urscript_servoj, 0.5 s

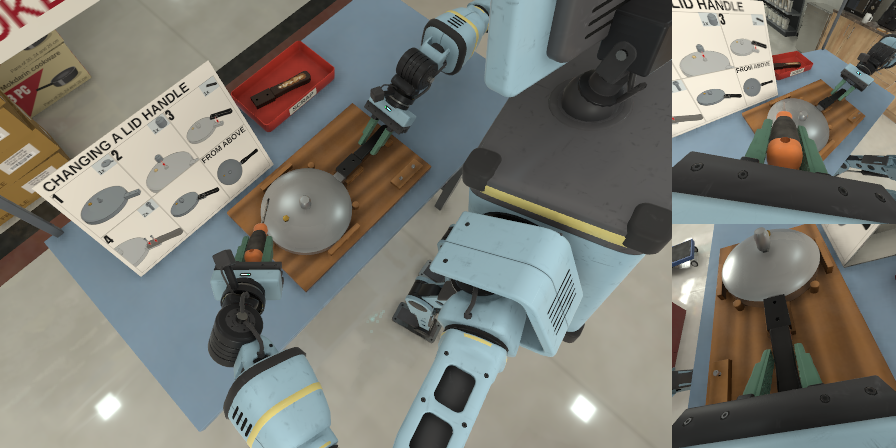R joints 75 41 -83 119 -115 47 -4, 389 -13 44, 12 67 -73, 98 -17 0, 30. L joints 70 101 -64 118 -35 40 -68, 405 372 207, 47 -70 -53, -83 -56 1, 33. Torso joints 478. Base. Camera 147 487 952, 20 -29 -94, -83 -56 0
servoj([1.3132, 0.7071, -1.4456, 2.0776, -2.0015, 0.8180, -0.0673]) # right
rq_move(185) # right
servoj([1.2180, 1.7618, -1.1223, 2.0548, -0.6104, 0.7022, -1.1944]) # left
rq_move(179) # left
set_torso([0.478])
set_base([0.000, 0.000, 0.0000])

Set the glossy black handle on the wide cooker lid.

servoj([1.3044, 0.7024, -1.4492, 2.0697, -2.0110, 0.8125, -0.0695]) # right
rq_move(255) # right
servoj([1.2186, 1.7620, -1.1234, 2.0540, -0.6076, 0.7024, -1.1972]) # left
rq_move(254) # left
